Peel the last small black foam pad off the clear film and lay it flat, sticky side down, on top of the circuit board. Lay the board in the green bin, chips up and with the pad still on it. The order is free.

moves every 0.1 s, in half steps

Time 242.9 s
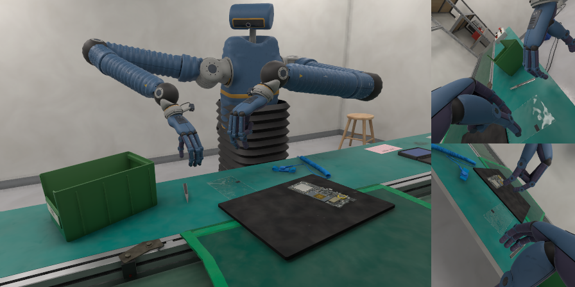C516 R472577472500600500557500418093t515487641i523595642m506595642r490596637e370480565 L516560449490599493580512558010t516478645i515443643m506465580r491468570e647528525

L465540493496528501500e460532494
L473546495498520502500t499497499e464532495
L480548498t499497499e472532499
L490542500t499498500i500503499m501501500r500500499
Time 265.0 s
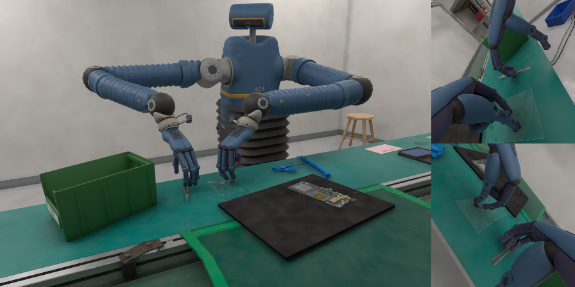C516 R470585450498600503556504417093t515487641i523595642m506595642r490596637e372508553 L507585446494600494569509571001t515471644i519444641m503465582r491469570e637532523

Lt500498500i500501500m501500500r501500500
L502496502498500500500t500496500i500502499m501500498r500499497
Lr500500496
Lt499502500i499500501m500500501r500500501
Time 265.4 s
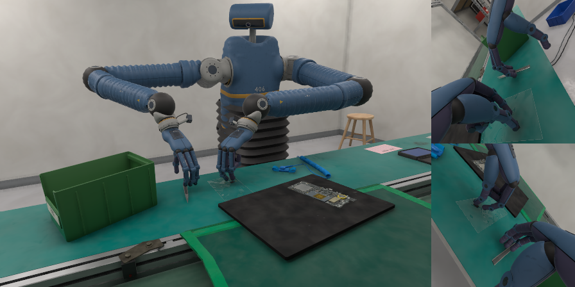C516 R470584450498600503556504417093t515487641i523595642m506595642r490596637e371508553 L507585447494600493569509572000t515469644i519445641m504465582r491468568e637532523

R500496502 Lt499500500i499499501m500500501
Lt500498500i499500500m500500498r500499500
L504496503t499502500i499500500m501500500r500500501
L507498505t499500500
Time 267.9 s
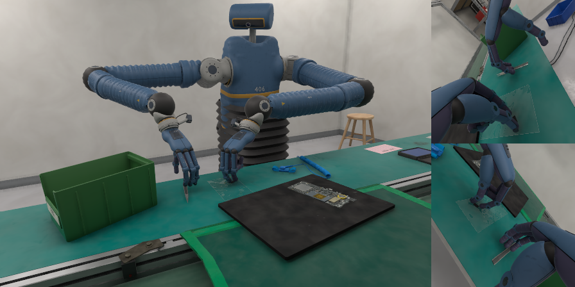C516 R470584450498600503556504417093t515487641i523595642m506595642r490596637e371508553 L508587447494600493569509572001t515471644i516444642m505465581r491469571e639533523

L498492502
L498492500
L496494497i501500500
Lt500499500
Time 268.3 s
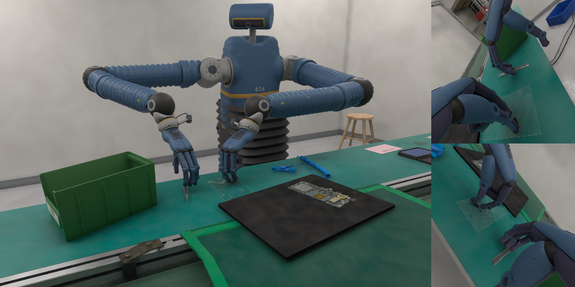C516 R470585450498600503556504417093t515487641i523595642m506595642r490596637e371508553 L508586447494600493569509572003t515473644i516445643m504466581r491469571e638533523

hold
L502498500
L502498502
hold
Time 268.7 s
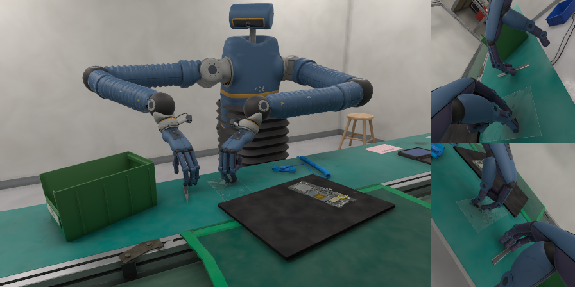C516 R470584450498600503556504417093t515487641i523595642m506595642r490596637e371508553 L508587447494600493569509572002t515472644i517444643m504466581r491469571e638533523

L501498504
hold
L504498503
hold
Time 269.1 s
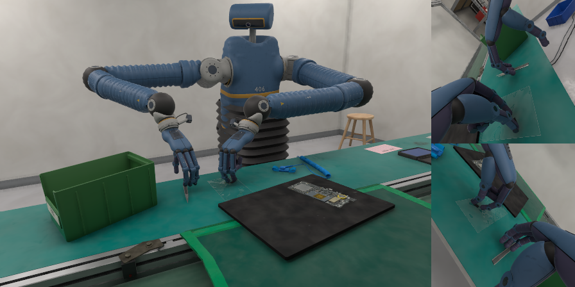C516 R470584450498600503556504417093t515487641i523595642m506595642r490596637e371508553 L508587447494600493569509572001t515471644i517444643m504466581r491469571e638533523

L502498502
hold
L500496502502500498500
L500494500505500497500t499501500
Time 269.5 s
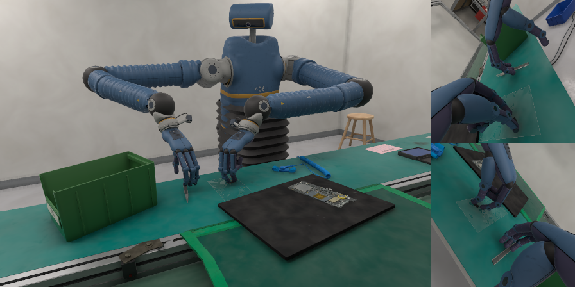C516 R470584450498600503556504417093t515487641i523595642m506595642r490596637e371508553 L508587447494600494569508572001t515471644i517444643m504466581r491469571e638533523

L498494498505500493500e475484491
L496494497508500491500
L496496499508500491500
L498500500507500493500
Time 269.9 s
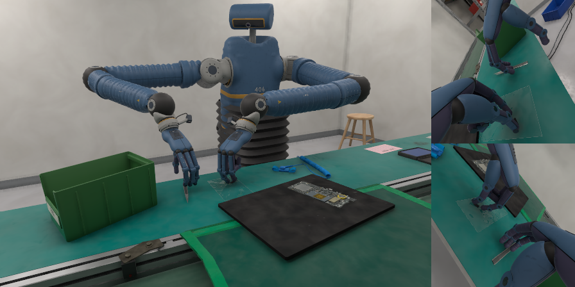C516 R470585450498600503556504417093t515487641i523595642m506595642r490596637e371508553 L507587446499600499569502572002t515472644i517444643m504466581r491469571e633530521

L500502502505500495500
L502504500
L502508502
L502510502i499500500
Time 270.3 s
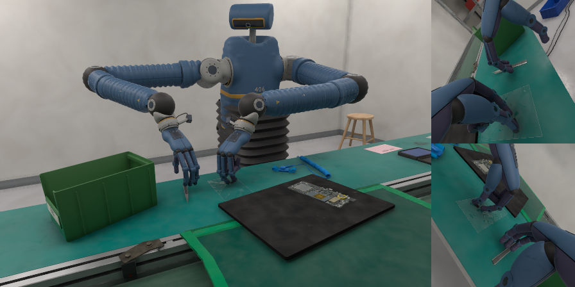C516 R470584450498600503556504417093t515487641i523595642m506595642r490596637e371508553 L507587446502600502569498572002t515472644i517445642m504466581r491469571e632529521

L502512502
Lt500499500i498499500m501500500
Lt500494500i499502499m501500498r500500499
Lt501490500i500506498m501500496r500500496
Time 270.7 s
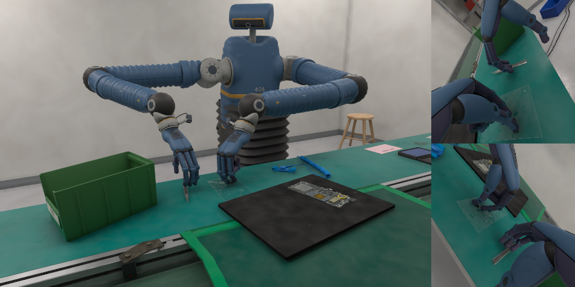C516 R470585450498600503556504417093t515487641i523595642m506595642r490596637e371509553 L507588446502600502569498572001t515472644i516446641m505466581r491469571e631530521

Lt501486500i501509497
Lt501481499i501513495m501500496r500500496
L503508505500500500500t501477498i501513495m501500496r500499496
L503510507t501480498i500508497m501500496
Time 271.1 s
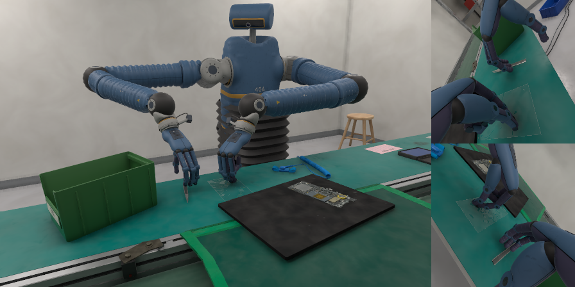C516 R470584450498600503556504417093t515487641i523595642m506595642r490596637e372509553 L508588447502600502569497572000t515468644i517455638m506465578r491468564e632529521

L503508505t501475497i501512494m501500496r500499497
L503508505t501477497i501512495m501500496r500499497
Lt501481498i502509496r500499497
Lt500501500i500494504m500500502r500501506
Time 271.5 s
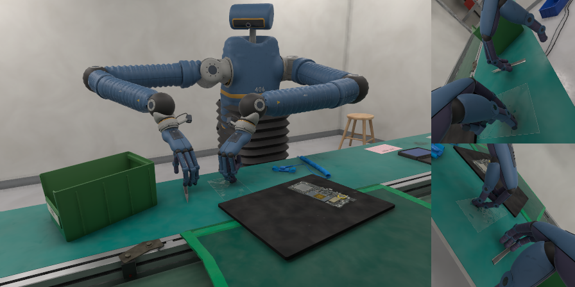C516 R470585450498600503556504417093t515487641i523595642m506595642r490596637e371509553 L508588447502600502569497572000t515467644i516455639m507464577r491467561e632529521

Lt499502500i499494503
Lt500502500i499494503m499500503r500501507
Li498493503m500501502r500501504
Lt499501499m500501502
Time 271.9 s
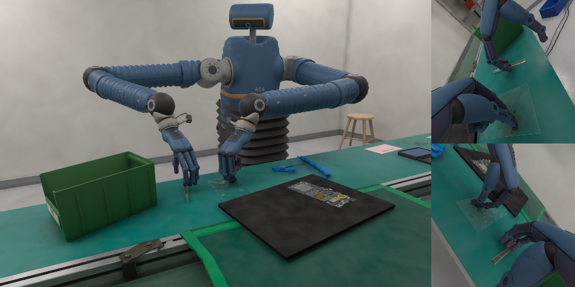C516 R470584450498600503556504417093t515487641i523595642m506595642r490596637e371509553 L508588447502600502569497572000t515468644i516453640m506465580r491469570e632529521

Li498492503r500500501
Li498491503
Li498490504
L503510505
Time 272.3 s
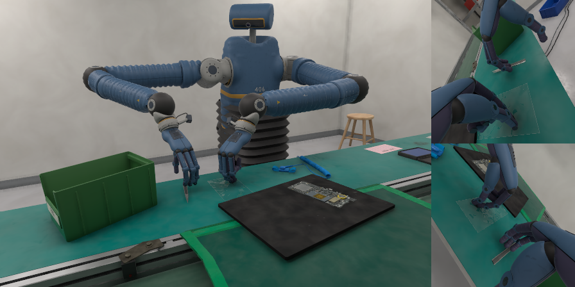C516 R470584450498600503556504417093t515487641i523595642m506595642r490596637e371509553 L508588447502600502569497572000t515467644i515452640m506465581r491469570e632529521

Li498489504
L503510505
L505510505i499489504m499500501
Li499489505
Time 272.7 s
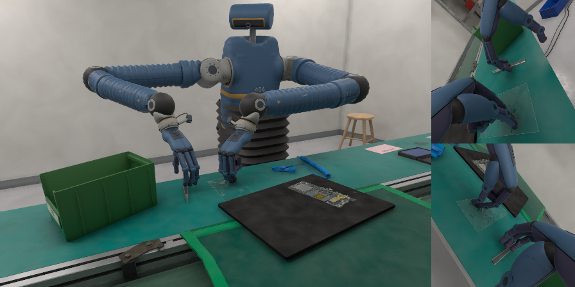C516 R470584450498600503556504417093t515487641i523595642m506595642r490596637e371509553 L508587447502600502569497572000t516466644i516451641m506465581r491469570e633530521

Lt499503499i499489504
Lt498504499i498489504
Li498488504m499501501
Lt499498499i499498502m500501500
L505512505t500496499i500501501
L505512507i500502501
L507512507i500503501m501501500
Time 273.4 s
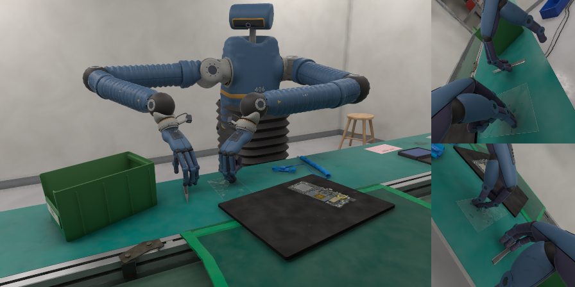C516 R470584450498600503556504417093t515487641i523595642m506595642r490596637e371509553 L508587448502600502569498572000t516464643i516450642m505465581r491469570e634530521

hold
Lt499499500i500501500m501501499
Lt499488499i501511495m501500497r500500498
Lt501477497i503520490m500500496r500500496
Lt501470494i504526486m500500496
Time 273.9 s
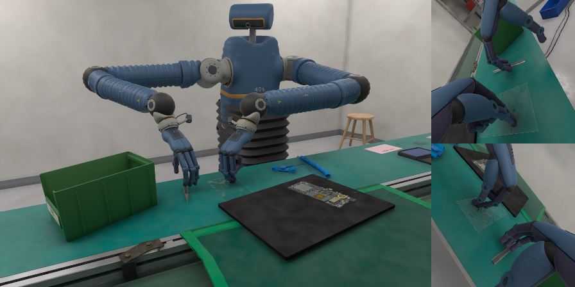C516 R470585450498600503556504417093t515487641i523595642m506595642r490596637e371509553 L509587448501600501569498572000t516462644i515452641m506465580r491468568e634530522

Lm500500496r500500496
Lr500499496
L505512507m500500496
L507510507r500499497
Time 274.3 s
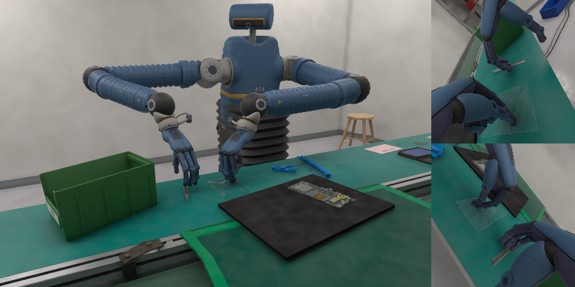C516 R470584450498600503556504417093t515487641i523595642m506595642r490596637e371509553 L509587448501600502569498572000t516461643i516451641m506465579r491468564e634530522

L506510509r500499497
Lm501500496r500499497
Lr500499497
Lr500499498
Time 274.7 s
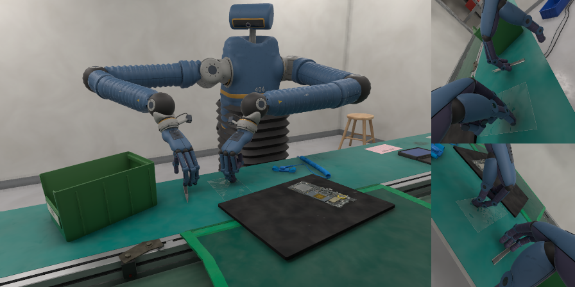C516 R470584450498600503556504417093t515487641i523595642m506595642r490596637e371509553 L509587448501600501569498572000t516460643i516451642m506464578r491467560e635530522

Lm500500496r499498498
hold
L502508502
L498506500m500500496
L496502497
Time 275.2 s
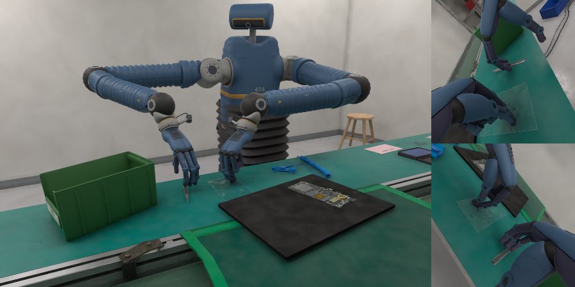C516 R470584450498600503556504417093t515487641i523595642m506595642r490596637e371509553 L509587448502600502569498572000t516460643i516451642m506464577r490464558e634530522

L498496500
L498488500e488492498
L498480500498500502500i503525487
L496480499497506504500t501478496i502521489r500501502
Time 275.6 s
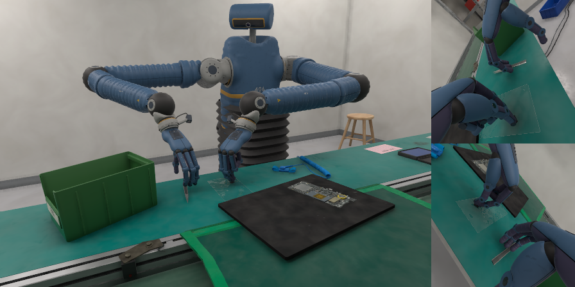C516 R470584450498600503556504417093t515487641i523595642m506595642r490596637e371508553 L508585447502600501569498572000t516461643i516451642m506464576r490464558e633528521

L492490498497516504500t500495500i501508496m500501500r501502506
L487494493498524502500t499510501i498495499m500501503r501504509
L485492493500524500500t499513501i496492500m500501504r500501507
L485494495500524502500t498511501i498493501r500501507
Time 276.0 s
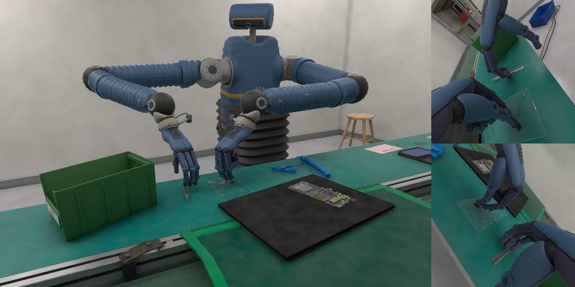C516 R470584450498600503556504417093t515487641i523595642m506595642r490596637e371508553 L506584446501600500579499561000t517467644i516447641m506466579r491468566e631529521

L487498495498524502500t498507500
L493502497498518502500r500501503
L498504500500510502500
hold
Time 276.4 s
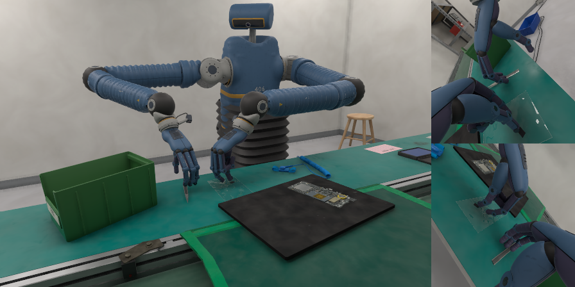C516 R470584450498600503556504417093t515487641i523595642m506595642r490596637e371508553 L503585444500600500586501550002t516472644i515444642m506467580r491468571e629532521

hold
hold
hold
L498502500500500498500
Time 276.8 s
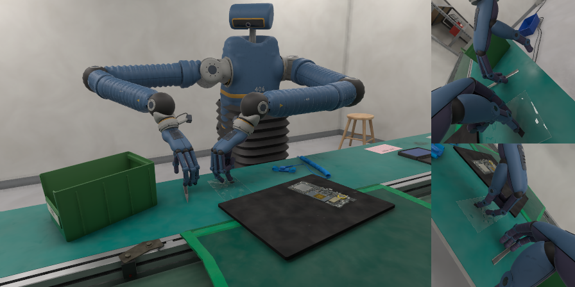C516 R470584450498600503556504417093t515487641i523595642m506595642r490596637e371508553 L503586444500600500587501550002t516472644i515444642m506467580r491468571e629532521

L497506495501500496500
L496506497m500499501
L498504502e482500497
L500506502500500500500
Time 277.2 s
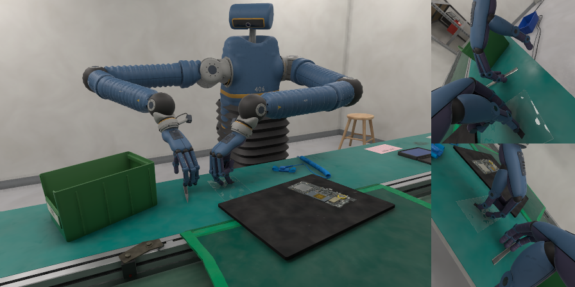C516 R470584450498600503556504417093t515487641i523595642m506595642r490596637e371508553 L503587444501600500587499550002t516472644i515444642m506467581r491468571e627532521

L502510502t499503499
L502514502
L504518503t498504499i499497500
L503518505t498506499i499496501
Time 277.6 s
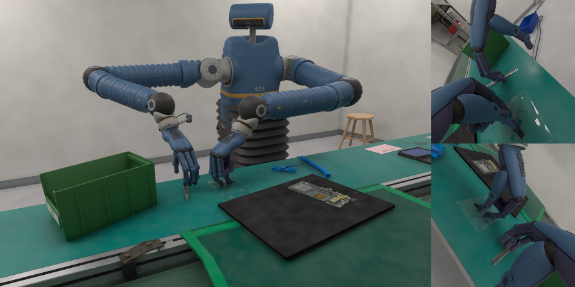C516 R470584450498600503556503417093t515487641i523595642m506595642r490596637e371508553 L503588443501600500587499550001t516472644i515445641m506467581r491468571e626532521

L505516505
L507516505t498509499i499494502
Lt498510499i499493502
Lt498511499m500499501
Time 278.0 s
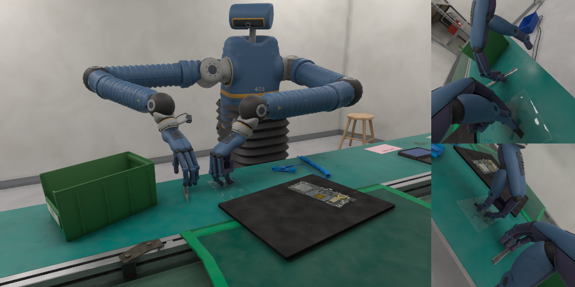C516 R470585450498600503556504417093t515487641i523595642m506595642r490596637e371509553 L503588444501600500587499550002t516472644i515443641m506467581r491468571e627532521

Lt498512499i500493503
Lt498513499i500492503
Lt497514499
Lt497514499i499492503
L507518505t497517498i499489503
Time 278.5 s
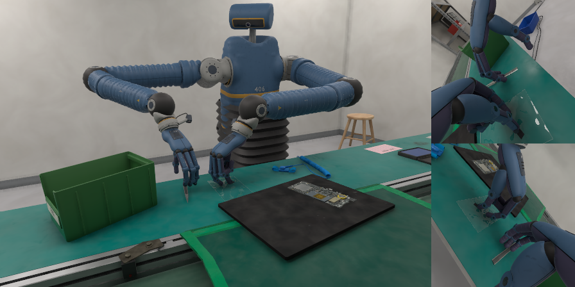C516 R470585450498600503556504417093t515487641i523595642m506595642r490596637e371509553 L503588444501600500587500550004t515473644i516442641m506467581r491468571e627532521

L509518506i498491503
L511518506t498520498i499488503
Lt498519497i499488503
Lt498516497i499489503m500498501
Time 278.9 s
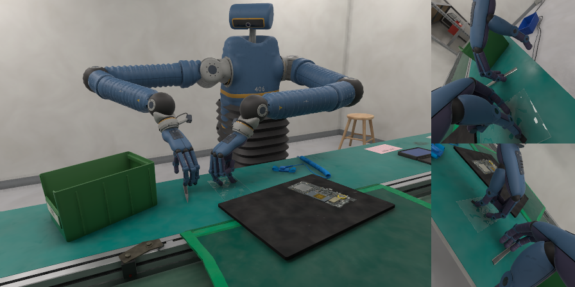C516 R470584450498600503556504417093t515487641i523595642m506595642r490596637e371509553 L503587444500600500587500550014t515482644i515438642m506467582r491468571e628532521

Li499489503m500498501
Lt498513497
Lt500501499i499499501m500499500
L507518503t500498499i500501500m500500499r500500499
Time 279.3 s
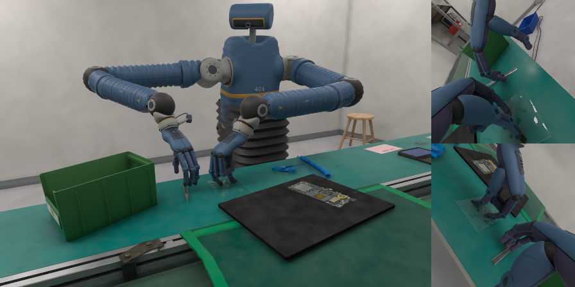C516 R470584450498600503556504417093t515487641i523595642m506595642r490596637e372509553 L503587444500600500587500550015t515482644i515438641m506466582r491468571e628532521

L507518505
L509518506t500501499i500499500m500499499
Lt500504499i500496501r500500501
L507518505i500498501
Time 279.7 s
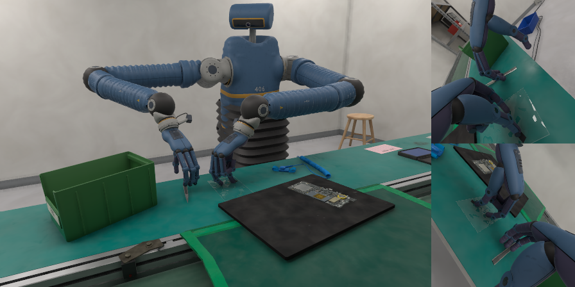C516 R470584450498600503556504417093t515487641i523595642m506595642r490596637e372509553 L504588444501600500587500550012t515478644i515436641m506466581r491468570e628532521

L509518506t500509500i500495502m501500499
L509518506t499507500i499497502
L509518506t499513499i499493502m501500500
L511518506t499515499i499492502
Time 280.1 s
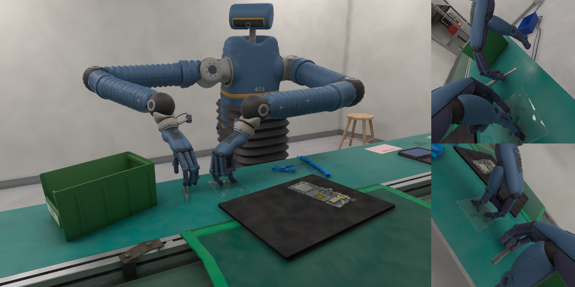C516 R470584450498600503556504417093t515487641i523595642m506595642r490596637e371509553 L504587445501600500587500550012t515478645i515435641m506466581r491468571e629532521

Lt500517498i500491502m500499500
Lt499518498i499491502m500499500
Lt499519497i500491502
Lt499520497i500491502m500499500
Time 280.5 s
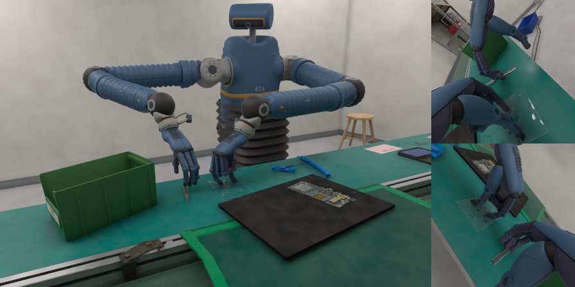C516 R470584450498600503556504417093t515487641i523595642m506595642r490596637e371509553 L505587445501600500587499550016t516481645i515432642m506466581r491468571e629532521

hold
Lt498518496i499490502
L507520505i499489502
L507518505t499506498i499494501
